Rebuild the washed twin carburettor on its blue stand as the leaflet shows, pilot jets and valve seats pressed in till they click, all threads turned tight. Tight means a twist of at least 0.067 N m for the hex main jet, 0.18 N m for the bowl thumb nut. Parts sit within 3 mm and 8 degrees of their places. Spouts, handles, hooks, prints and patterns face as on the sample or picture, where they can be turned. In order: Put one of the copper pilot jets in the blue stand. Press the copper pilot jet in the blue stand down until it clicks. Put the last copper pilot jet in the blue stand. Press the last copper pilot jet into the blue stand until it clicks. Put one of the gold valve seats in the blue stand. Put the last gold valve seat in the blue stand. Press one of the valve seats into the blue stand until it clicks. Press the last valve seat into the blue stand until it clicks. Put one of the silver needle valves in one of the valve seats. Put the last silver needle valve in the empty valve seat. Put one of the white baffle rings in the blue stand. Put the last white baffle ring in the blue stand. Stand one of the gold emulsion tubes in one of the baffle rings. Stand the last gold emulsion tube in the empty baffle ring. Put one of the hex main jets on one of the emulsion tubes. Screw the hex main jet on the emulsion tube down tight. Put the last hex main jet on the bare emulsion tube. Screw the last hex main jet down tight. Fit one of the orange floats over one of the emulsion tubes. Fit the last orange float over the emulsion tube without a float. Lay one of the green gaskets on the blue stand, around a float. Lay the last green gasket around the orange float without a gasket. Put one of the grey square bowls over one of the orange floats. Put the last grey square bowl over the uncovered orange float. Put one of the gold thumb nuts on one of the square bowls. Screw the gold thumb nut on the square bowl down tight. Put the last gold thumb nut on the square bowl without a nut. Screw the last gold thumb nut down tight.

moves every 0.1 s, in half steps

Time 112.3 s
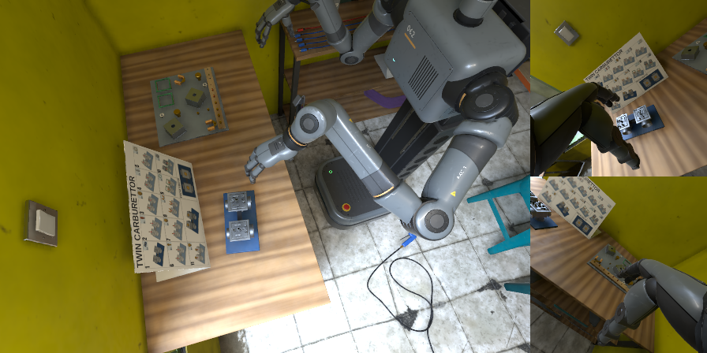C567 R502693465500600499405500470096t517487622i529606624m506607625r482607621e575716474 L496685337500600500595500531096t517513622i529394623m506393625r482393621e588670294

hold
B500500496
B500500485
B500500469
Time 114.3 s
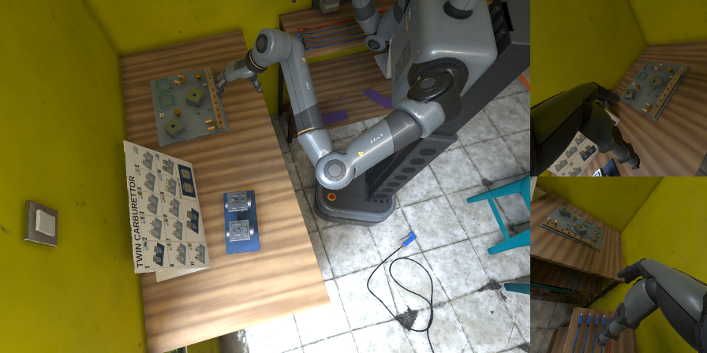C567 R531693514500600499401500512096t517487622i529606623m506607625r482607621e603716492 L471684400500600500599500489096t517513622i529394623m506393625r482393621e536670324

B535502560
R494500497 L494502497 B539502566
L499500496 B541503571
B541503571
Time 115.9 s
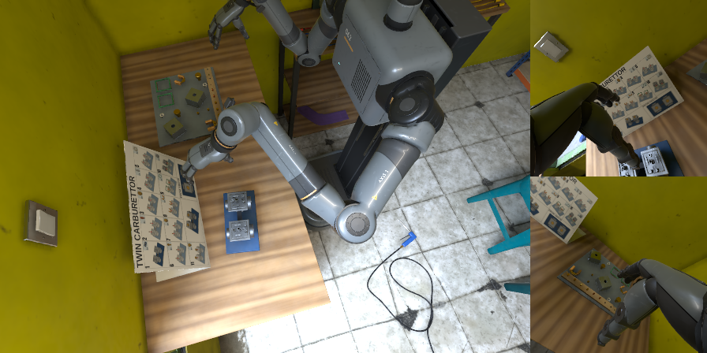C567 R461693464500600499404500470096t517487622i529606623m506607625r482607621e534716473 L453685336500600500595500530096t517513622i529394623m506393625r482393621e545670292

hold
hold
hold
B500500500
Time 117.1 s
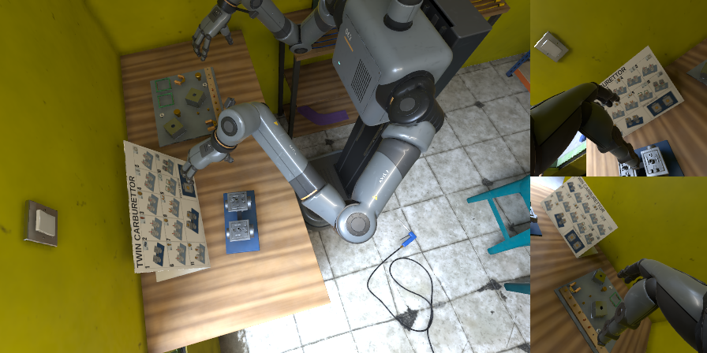C567 R449687446486599504422492438096t517487622i529606623m506607625r482607621e525709483 L453685336500600500595500530096t517513622i529394623m506393625r482393621e545670292

R469492411507450510500e456452555
R476502410507450507500e457442560
R484514416506452503500e460434560
R491526429506456497500e463424560
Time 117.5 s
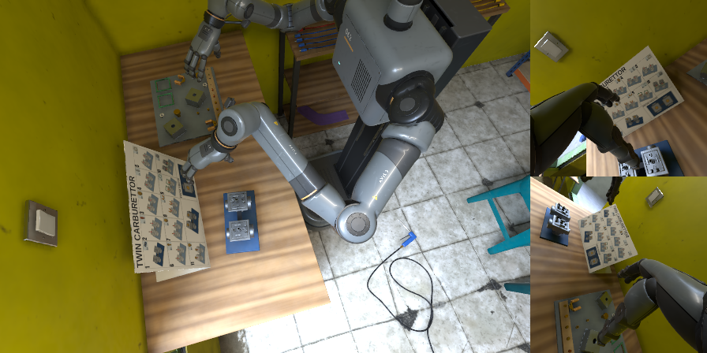C567 R444687429481598505447494416096t517487622i529606623m506607625r482607621e515697495 L453685336500600500595500530096t517513622i529394623m506393625r482393621e545670292

R493538446504462493500e467416558
R494546467505470490500e474412554
R493548490503478486500e481406550
R488546514499488484500e490402548
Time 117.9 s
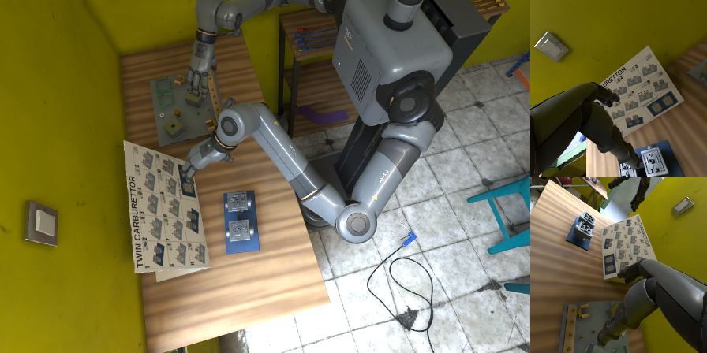C567 R442698422489599506469502405096t517487622i529606623m506607625r482607621e509677507 L453685336500600500595500530096t517513622i529394623m506393625r482393621e545670292

R482542533498496486500e499404542
R476534550498506486500e505404537
R471524563496514490500e509406530
R468516571496518493500e515414525
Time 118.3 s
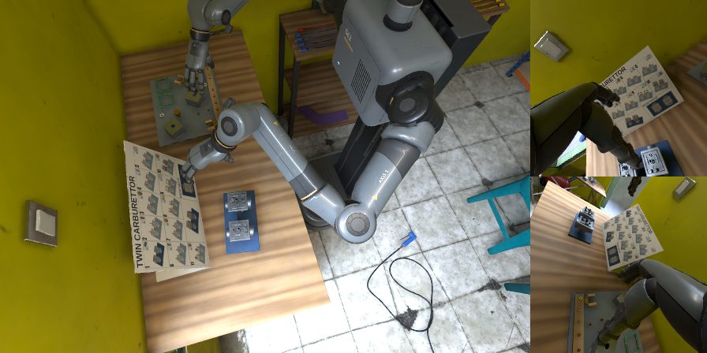C567 R437705433499600504465504407096t517487622i529606623m506607625r482607621e509656515 L453685336500600500595500530096t517513622i529394623m506393625r482393621e545670292

R468506574496520496500e519426520
R469498575496522498500e522436515
R472494570497520500500e522448512
R477492560496518501500e518456508
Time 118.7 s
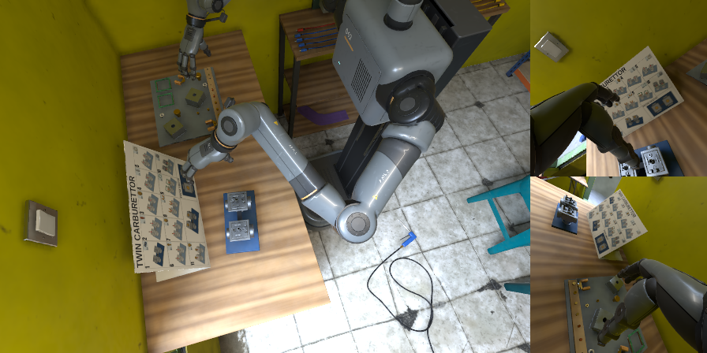C567 R432705446501600502452502412096t517487622i529606623m506607625r482607621e514642518 L453684336500600500595500530096t517513622i529394623m506393625r482393621e545669292

R483492546496514501500e517468506
R488492531499510501500e511478503
R492496515
hold
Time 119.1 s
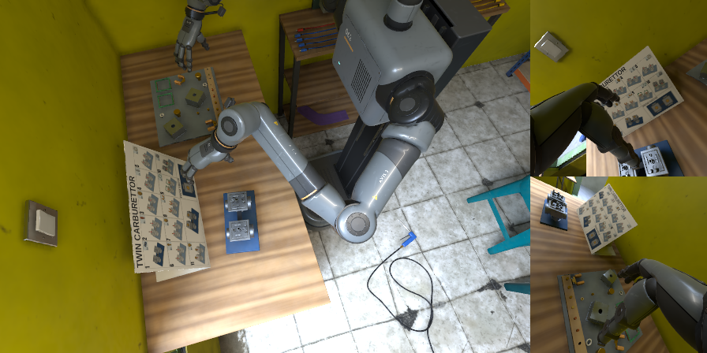C567 R429704454500600500446500416096t517487622i529606623m506607625r482607621e516637519 L453685336500600500595500530096t517513622i529394623m506393625r482393621e545670292

hold
R501500499
hold
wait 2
Re503510503
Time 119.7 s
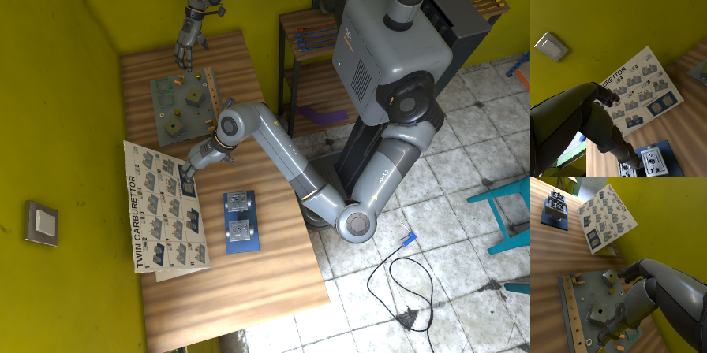C567 R429704454500600500446500416096t517487622i529606623m506607625r482607621e516637519 L453685336500600500595500530096t517513622i529394623m506393625r482393621e545670292

R501500499e505526506
R501502499e501538504
Re501548504
R500500497e503554503 Le501498499
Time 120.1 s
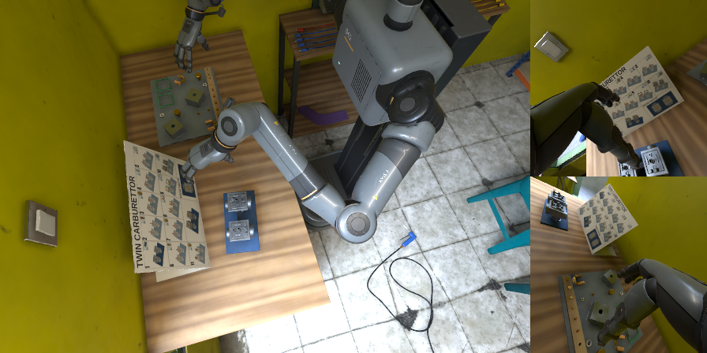C567 R429704454500600500445500416096t517487622i529606623m506607625r482607621e517645520 L453685336500600500595500530096t517513622i529394623m506393625r482393621e545670292

Re503560500
Re506570497
Re503572492
R500502500e502556490
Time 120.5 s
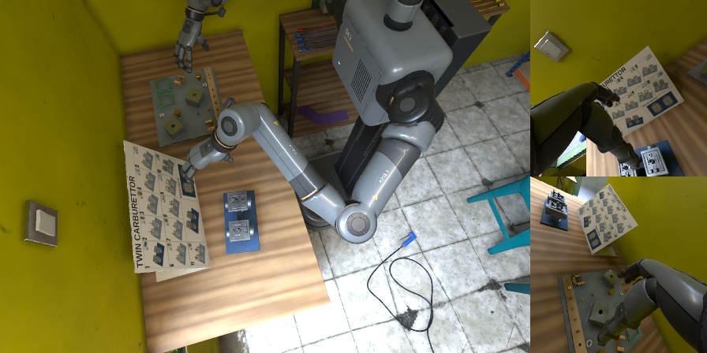C567 R429704454500600499445499416096t517487622i529606623m506607625r482607621e518659519 L453685336500600500595500530096t517513622i529394623m506393625r482393621e545669292

hold
hold
R501498499
hold
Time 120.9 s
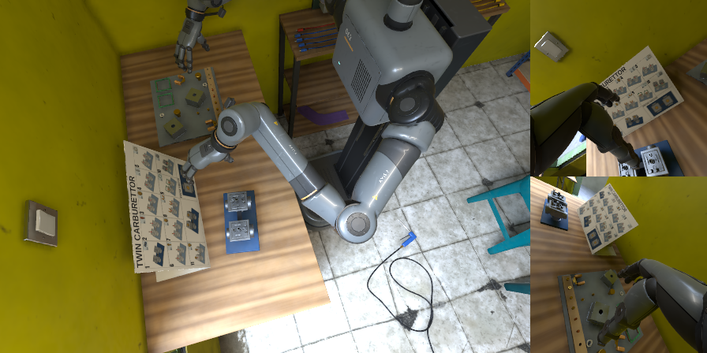C567 R429704454500600500445500416096t517487622i529606623m506607625r482607621e518662519 L453685336500600500595500530096t517513622i529394623m506393625r482393621e545669292

hold
L503498492500498500500
R500500500 L508496476500494500500
L516494455500490500500
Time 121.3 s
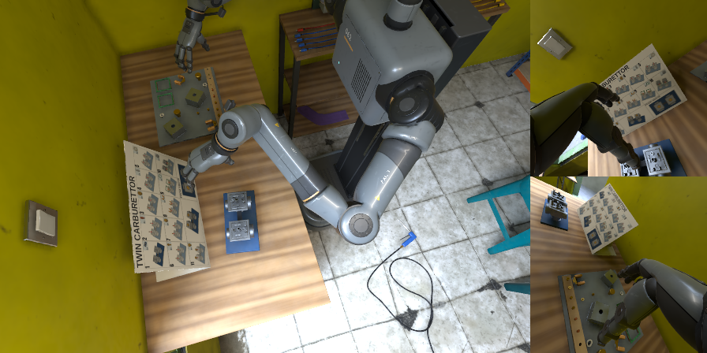C567 R429704454500600500445500416096t517487622i529606623m506607625r482607621e518662519 L454684332500600500594500533096t517513622i529394623m506393625r482393621e546669291

L523492434500486500500
L535488412500480500500
L547486398500476500500
L557484389500472500500
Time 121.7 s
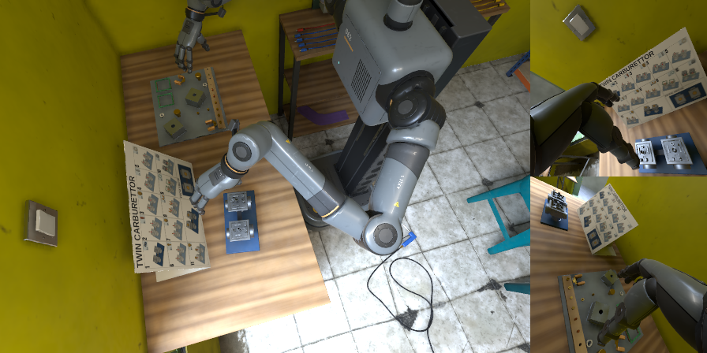C567 R429704454500600500445500416096t517487622i529606623m506607625r482607621e518662519 L461682316500600500589500545096t517513622i529394623m506393625r482393621e557668285

L567482382500470500500
L579482382500468500500
L589480381499466499500e603470478
L595480388499466499500e602466486
